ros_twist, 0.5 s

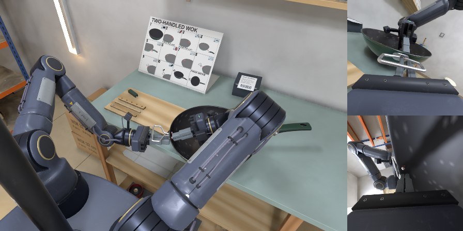R 436 -47 85, -52 78 -35, 6 -38 -93, 2. L 416 -18 67, 43 -90 -1, -87 -41 26, 7. Base. Camera -97 -351 746, 64 38 -67, 51 -86 0

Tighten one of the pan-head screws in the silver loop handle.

right_twist: {linear: {x: 0.003, y: -0.003, z: 0.001}, angular: {x: -0.01, y: 0.00, z: -0.01}}
right_gripper: {position: 0.014}
left_twist: {linear: {x: -0.001, y: 0.001, z: -0.001}, angular: {x: 0.00, y: 0.00, z: 0.00}}
left_gripper: {position: 0.005}
cmd_vel: {linear: {x: 0.000, y: 0.000}, angular: {z: 0.000}}
